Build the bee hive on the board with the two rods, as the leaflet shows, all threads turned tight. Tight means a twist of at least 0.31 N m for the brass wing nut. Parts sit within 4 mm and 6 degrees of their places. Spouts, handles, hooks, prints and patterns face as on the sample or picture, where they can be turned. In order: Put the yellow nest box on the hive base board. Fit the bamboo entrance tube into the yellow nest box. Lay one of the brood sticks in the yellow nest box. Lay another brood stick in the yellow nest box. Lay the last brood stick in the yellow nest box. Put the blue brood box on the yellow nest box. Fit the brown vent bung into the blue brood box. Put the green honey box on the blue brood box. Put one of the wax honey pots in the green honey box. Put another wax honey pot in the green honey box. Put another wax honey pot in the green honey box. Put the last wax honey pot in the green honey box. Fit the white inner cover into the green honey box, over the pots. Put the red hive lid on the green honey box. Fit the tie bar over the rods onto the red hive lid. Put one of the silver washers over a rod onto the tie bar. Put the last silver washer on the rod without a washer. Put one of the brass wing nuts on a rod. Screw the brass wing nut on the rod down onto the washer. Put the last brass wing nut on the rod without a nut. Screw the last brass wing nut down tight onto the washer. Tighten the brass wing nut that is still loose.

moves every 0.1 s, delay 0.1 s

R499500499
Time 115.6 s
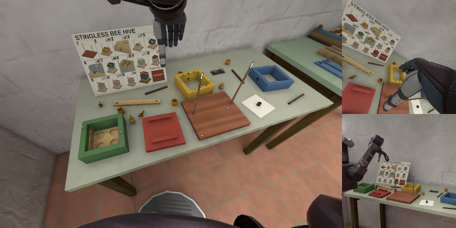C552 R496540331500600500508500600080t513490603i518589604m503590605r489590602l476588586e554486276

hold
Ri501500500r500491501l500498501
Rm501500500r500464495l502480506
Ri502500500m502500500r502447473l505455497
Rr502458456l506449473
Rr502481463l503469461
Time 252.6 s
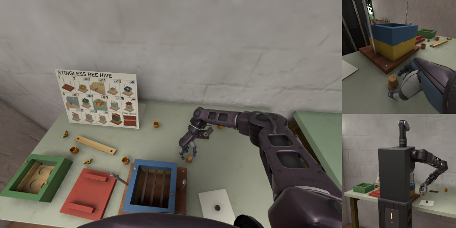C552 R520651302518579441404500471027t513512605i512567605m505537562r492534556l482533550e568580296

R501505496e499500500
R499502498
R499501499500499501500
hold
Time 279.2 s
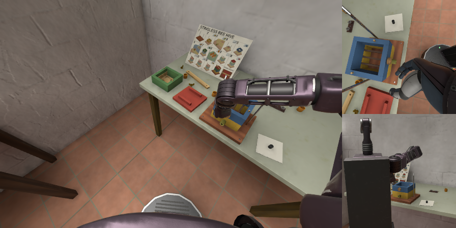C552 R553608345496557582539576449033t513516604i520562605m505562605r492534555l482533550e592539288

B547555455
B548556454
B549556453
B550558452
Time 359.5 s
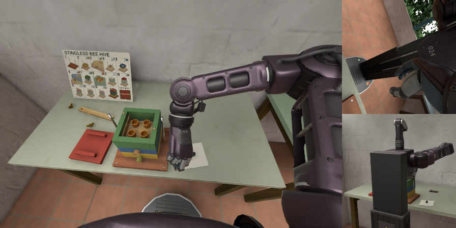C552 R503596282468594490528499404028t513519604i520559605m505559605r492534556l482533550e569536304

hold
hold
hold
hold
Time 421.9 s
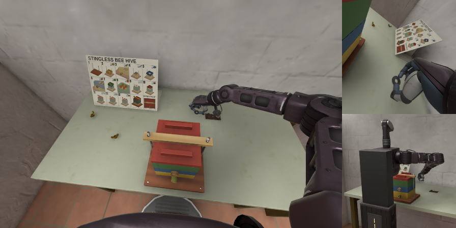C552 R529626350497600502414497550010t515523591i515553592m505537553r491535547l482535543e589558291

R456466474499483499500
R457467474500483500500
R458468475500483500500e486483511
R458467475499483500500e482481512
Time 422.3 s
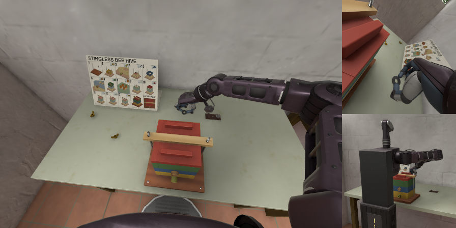C552 R510611338498600501403498525009t515523591i515553592m505537553r491535547l482535543e584549295

R457467475499483499500
R457468475500483499500
R458468474500483500500
R462471471499483500500
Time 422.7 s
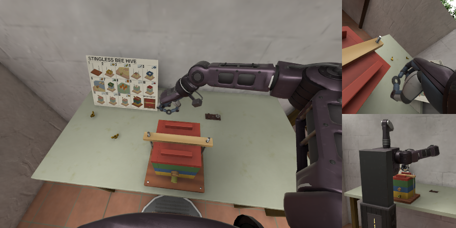C552 R494599329499600501400499503009t515523591i515553592m505537553r491535547l482535543e577543299

R466475467499483500500e479487508
R473482463500484500500e481486506
R480489460500485499500e487492504
R488498461500488499500e493496502
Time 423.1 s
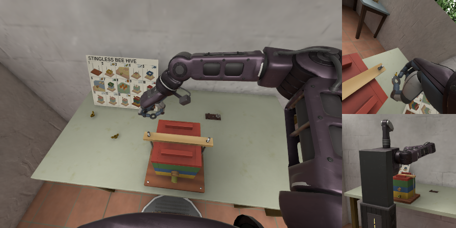C552 R481589313500600500403500476009t515523591i515553592m505537553r491535547l482535543e566537303

R494505468500491500500
R497510480500494500500
R498512491
R498509497
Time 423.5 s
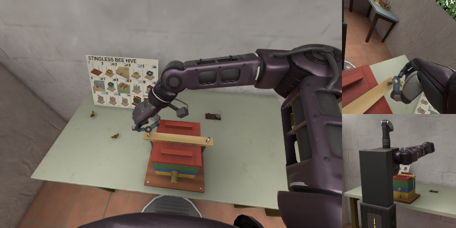C552 R480592304500600500405501468009t515523591i515553592m505537553r491535547l482535543e565537304

R499504499
R499501499
hold
hold
R499500500
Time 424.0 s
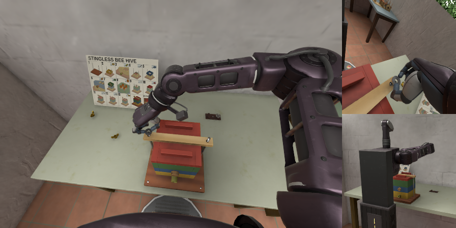C552 R480593304500600500405500468009t515523591i515553592m505537553r491535547l482535543e565538304

hold
hold
R498501500
R497503501
R497504501
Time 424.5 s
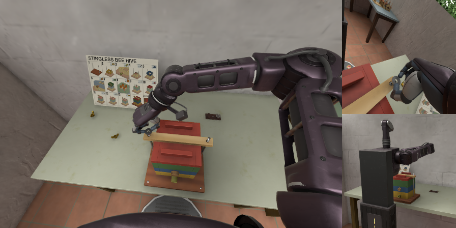C552 R479594304500600500405500468009t515523591i515553592m505537553r491535547l482535543e565539304

R498503500
R499502499
R499502498
R500501498
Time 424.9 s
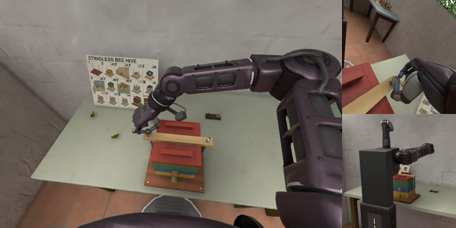C552 R479595304500600500405500468009t515523591i515553592m505537553r491535547l482535543e564539304

R500500499
R499500500
hold
R498501500
R498501499
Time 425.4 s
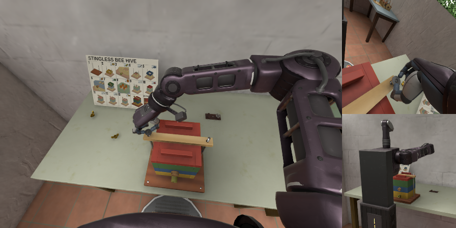C552 R479595304500600500405500468009t515523591i515553592m505537553r491535547l482535543e564540304

hold
R499501499t499505497i501492496r500501499
hold
hold
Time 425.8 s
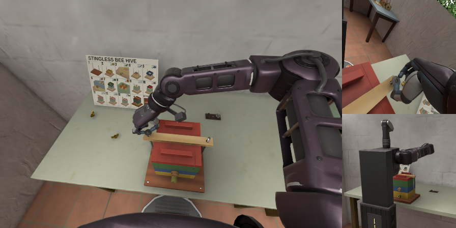C552 R479596304500600500405500468009t514523591i515553592m505537553r491535547l482535543e564540304

hold
R499504499
R499508499
R499509499
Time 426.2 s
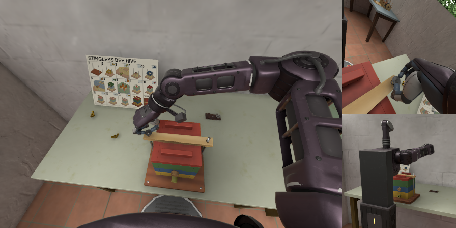C552 R479598304500600500405500468009t514523591i515553592m505537553r491536547l482535543e564541305

R499508500
R499507499
R499506499
R500504500
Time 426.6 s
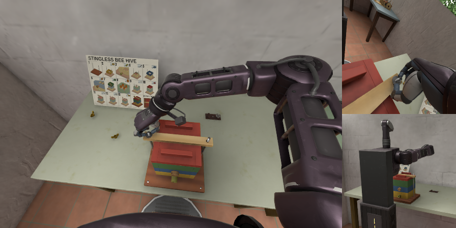C552 R479600304500600500405500468009t514523591i515553592m505537553r491536547l482535543e564543305

hold
R499501499
R498501498
R498501499
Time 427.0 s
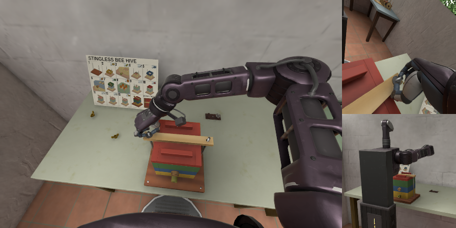C552 R479601304500600500405500468009t514523591i515553592m505537553r491536547l482535543e564543305

R498501500
hold
R499501500
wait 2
Rt500502499i501496498
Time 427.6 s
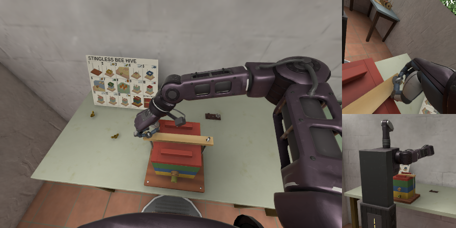C552 R479601304500600500405500468009t514523591i515553592m505537553r491536547l482535543e564543305

Rt500501500i500499500
Rt500498500i500502500
Rt499495500i499504500
R499500499t499493500i499508500m500500502r500500501l500500501
Rt500496500i499509500m500500505r500498505l501498503
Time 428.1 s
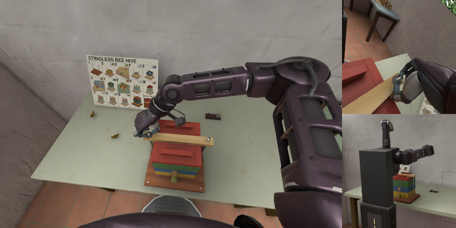C552 R479601304500600500405500468014t514520591i514555592m505537553r491536547l482535543e564543305

Rt500499500r500499504l500499503
Ri499504500m500500505r500498504l501498503
R499496499t500501500i500501500m500500504r500499504l500499504e499496500
R499489499i500498500m500500504r500500504e501490499
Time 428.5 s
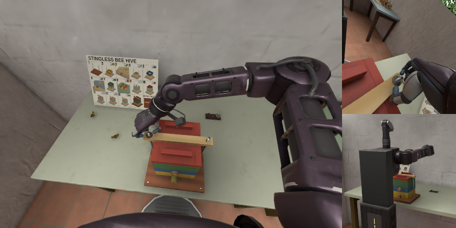C552 R479601304500600500405500468020t514517591i513563592m505537559r492534552l482533546e564543305

R499481500e500489499
R499477502l501500501e502488498
R500476509500502500500i500499500r500500501e501488498
R501479518500505500500l500500501e502491498
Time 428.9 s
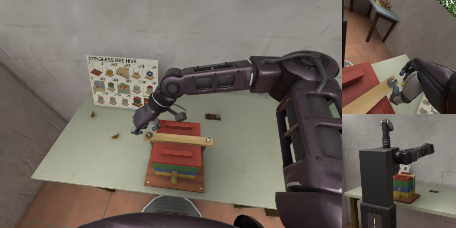C552 R479595305500600500405500468018t514518591i514561592m505537562r492534555l482533549e564539304

R504485528500508501500e504496498
R510496535499511501500e506502498
R517506537500513500500
R525515534500515500500
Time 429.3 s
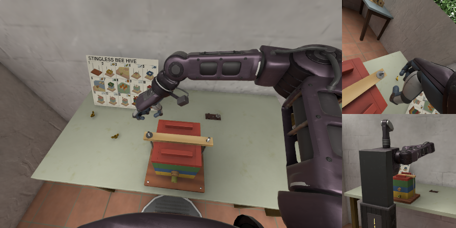C552 R482589318499600499402499480018t514518591i514561592m505537562r492534556l482533550e568538303

R532521527500515500500
R538524522500515501500
R541526520501515500500
R542527519501515500500e528512484
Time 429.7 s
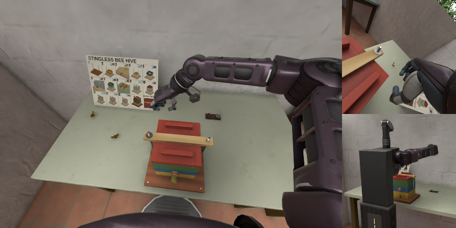C552 R495596328499600499400499499018t514518591i514561592m505537562r492534556l482533550e576542300

R541527519501514500500e524512485
R541528519500514500500e521514485
R541528519500515500500e519512486
R541527519500515500500
